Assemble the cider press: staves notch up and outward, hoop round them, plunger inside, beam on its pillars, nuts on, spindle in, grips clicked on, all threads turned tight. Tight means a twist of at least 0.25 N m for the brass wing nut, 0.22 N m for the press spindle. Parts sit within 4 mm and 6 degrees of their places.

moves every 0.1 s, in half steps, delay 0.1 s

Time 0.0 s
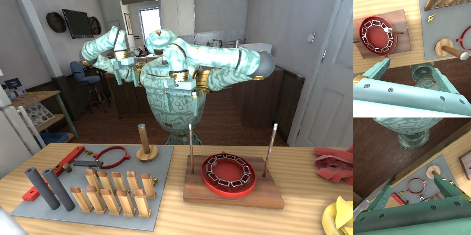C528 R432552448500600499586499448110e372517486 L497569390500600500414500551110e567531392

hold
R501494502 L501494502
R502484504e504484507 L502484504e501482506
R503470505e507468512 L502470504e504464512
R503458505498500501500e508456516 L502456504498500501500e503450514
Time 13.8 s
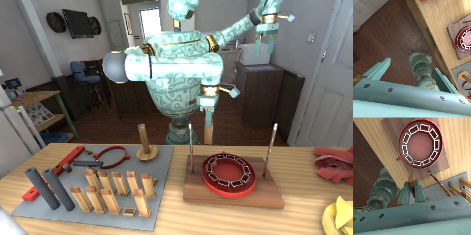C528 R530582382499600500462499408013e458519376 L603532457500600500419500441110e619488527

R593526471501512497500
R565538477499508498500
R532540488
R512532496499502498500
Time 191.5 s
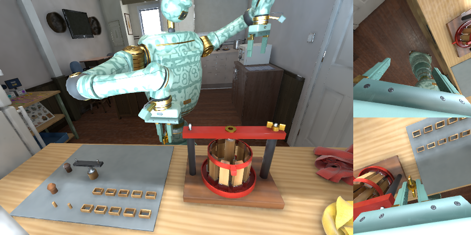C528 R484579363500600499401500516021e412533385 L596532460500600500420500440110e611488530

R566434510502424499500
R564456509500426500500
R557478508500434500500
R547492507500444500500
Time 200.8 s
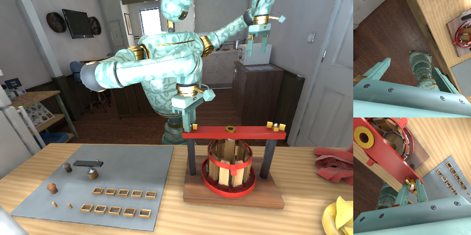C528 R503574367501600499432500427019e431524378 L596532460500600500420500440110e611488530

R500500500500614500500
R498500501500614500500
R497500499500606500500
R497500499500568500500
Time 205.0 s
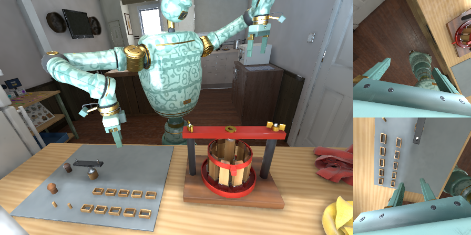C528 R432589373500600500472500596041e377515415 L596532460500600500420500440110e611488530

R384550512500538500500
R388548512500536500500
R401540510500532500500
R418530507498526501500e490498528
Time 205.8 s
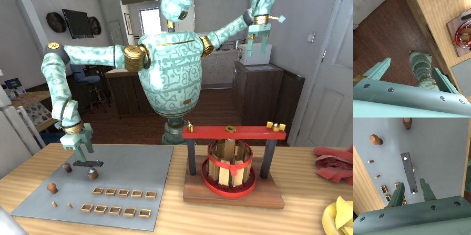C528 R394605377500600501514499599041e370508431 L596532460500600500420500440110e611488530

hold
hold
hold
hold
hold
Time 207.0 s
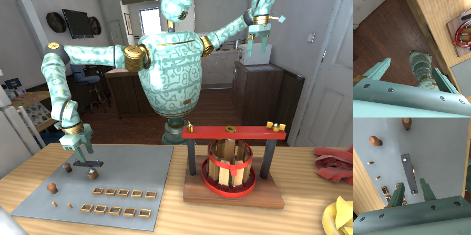C528 R395605377500600500515500599041e370508431 L596532460500600500420500440110e611488530

R489536497499500498500
R495552498
R497552499
R500538500
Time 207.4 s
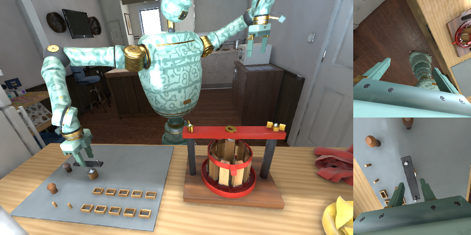C528 R393613376501600500515500599041e371511427 L596532460500600500420500440110e611488530

R500522500500500500460
hold
hold
hold
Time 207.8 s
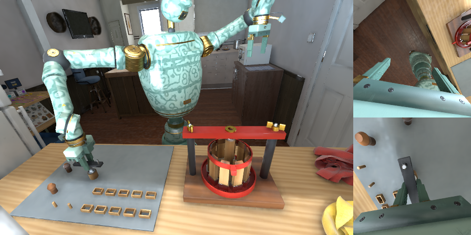C528 R393619376501600500515500599023e372513424 L596532460500600500420500440110e611488530

R500488500
R500470500
R503438501498498501500
R507400501500494500500e487470548
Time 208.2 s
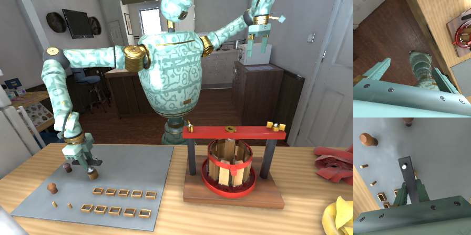C528 R393612376500600500514500599023e371510427 L596532460500600500420500440110e611488530

R525388500500480500500e492468540
R550402496500458500500e501472515
R575428492500438500500e508486489
R587448490502428499500
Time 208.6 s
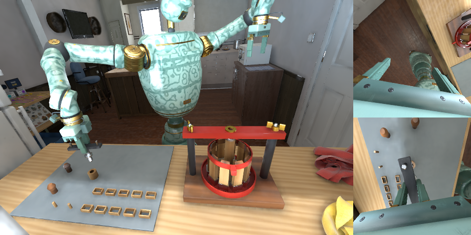C528 R400594375500600500493500600023e370505433 L596532460500600500420500440110e611488530

R593460491502424499500
R593464491500422500500
R593466491499422498500
R593468491501424497500
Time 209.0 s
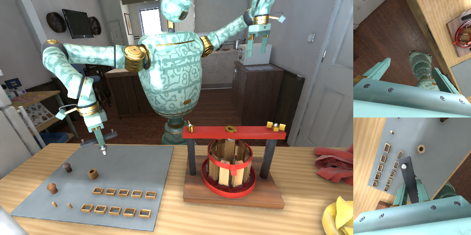C528 R422585373500600500435500576023e374507422 L596532460500600500420500440110e611488530

R593466491502424499500
R592464490500424500500
R592460490499424498500
R592458490501424497500
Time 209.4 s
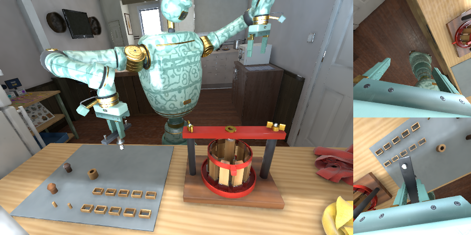C528 R442577371500600500404500529023e381516409 L596532460500600500420500440110e611488530

R592456490502424499500e561572427
R593454491500422500500
R593450491499422498500
R594452493501422497500
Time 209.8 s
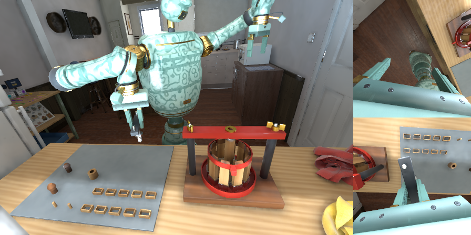C528 R460569369500600500402500480023e391527397 L596532460500600500420500440110e611488530

R594452493502422499500
R593452491500424500500e585470450
R591452492499424498500e579450460
R591454492499422498500
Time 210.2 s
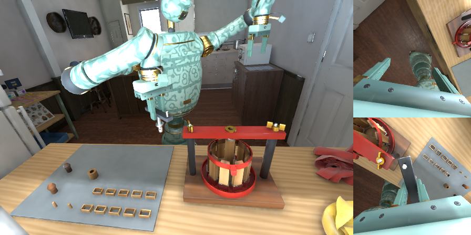C528 R482558367499600500434500425023e415524383 L596532460500600500420500440110e611488530

R591458492501422497500
R591466492501424497500
R592476490501422497500
R592486490499422498500
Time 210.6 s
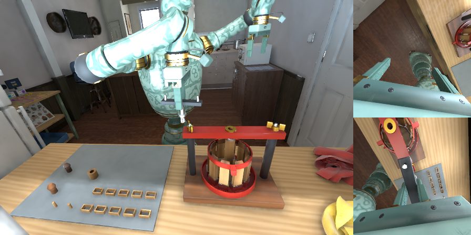C528 R499551365499600500478500403023e429518379 L596532460500600500420500440110e611488530

R593496491499424498500
R591504492501424497500
R591508492501424497500
R590512491501424497500
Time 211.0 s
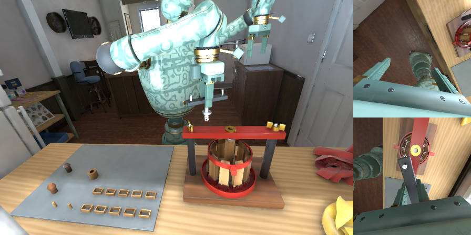C528 R519551363499600500534500406023e448512378 L596532460500600500420500440110e611488530

R582512493501430497500
R570510495501442497500
R550510496501458497500
R529510498501474497500
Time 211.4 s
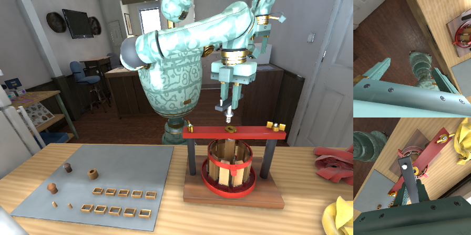C528 R537553362499600500575500434023e468510382 L596532460500600500420500440110e611488530

R512510498501486497500
hold
hold
hold
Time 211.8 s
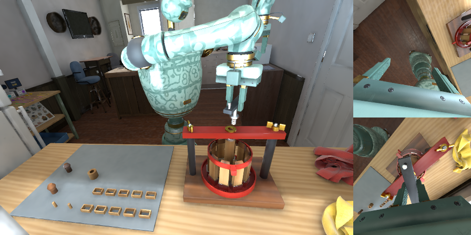C528 R538555361500600500579500438023e469510383 L596532460500600500420500440110e611488530

hold
hold
hold
R499496503
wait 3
R492504502498500501500
R488510502496500502500e490514494
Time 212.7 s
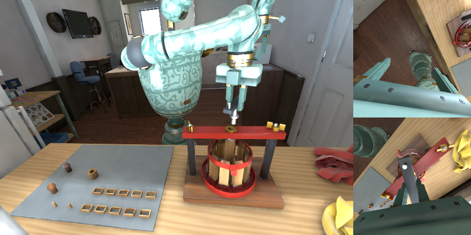C528 R538555362500600500579500438023e469511383 L596532460500600500420500440110e611488530

R490514503
R496512502
R498506501
hold
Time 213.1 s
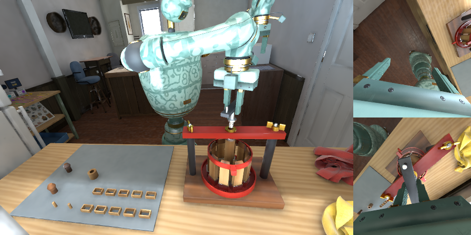C528 R537558362500600499579500438023e468513382 L596532460500600500420500440110e611488530

hold
R499500503
R499502503500508500500
R500502500500546500500
R500500500500588500500
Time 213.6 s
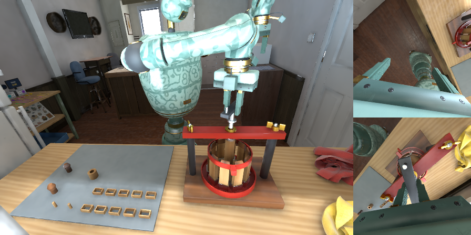C528 R537559362499600499577500437023e467514382 L596532460500600500420500440110e611488530

R499498503498608501500
R499500503497604499540
R499500503499568498540
R498500501500526500540
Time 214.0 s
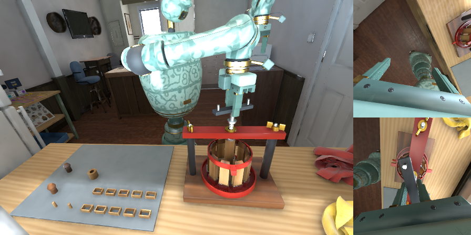C528 R537559362499600499518499402041e468516382 L596532460500600500420500440110e611488530

R500498500500504500536
hold
hold
R492500506500496500500
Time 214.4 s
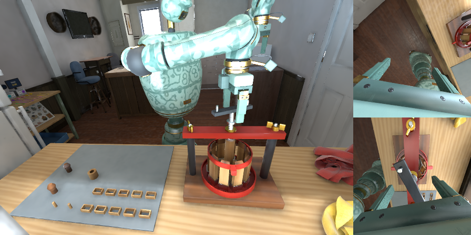C528 R537559362499600499506499400099e468516382 L596532460500600500420500440110e611488530

R456500532500490500500e444514484
R423500564500484500500e411520477
R432500586500480500500
R474502595501478502500
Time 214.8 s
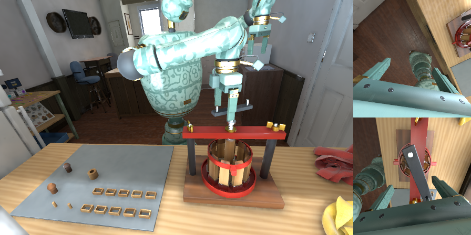C528 R527560370500600498515498401100e455519378 L596532460500600500420500440110e611488530

R528502583501478502500
R567502550501480502500
R580502498503480501500
R569502452502478499500
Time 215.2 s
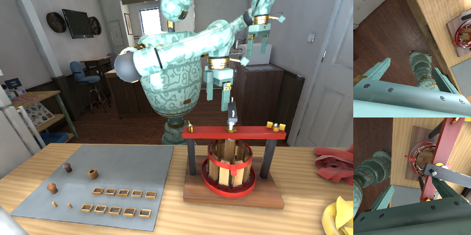C528 R532560384499600498528498404099e461519380 L596532460500600500420500440110e611488530

R527502418502478499500
R482500406499478498500
R434500422499480498500e440500482
R403500459499480498500e410506475
